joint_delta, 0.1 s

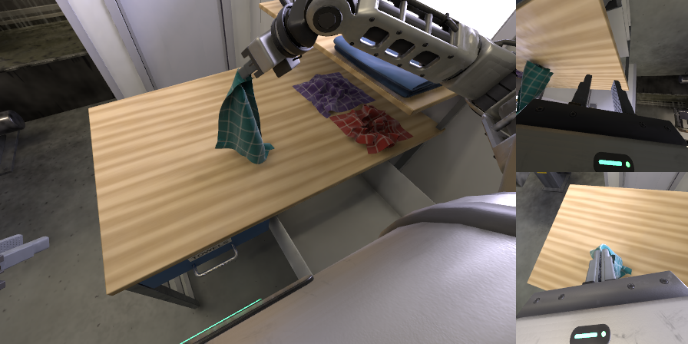R joints 59 61 -51 121 62 -66 28, 504 -197 1102, 64 32 -70, 45 -89 1, 2. L joints 92 93 -117 136 52 -34 28, 376 270 979, 58 -33 -75, 50 87 1, 37. Torso joints 482. Base. Head -26 54. Camera 105 -32 1345, 52 -25 -81, -43 -90 0

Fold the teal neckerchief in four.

R549438504490458437566498 L494473491518397502618500 B500500500
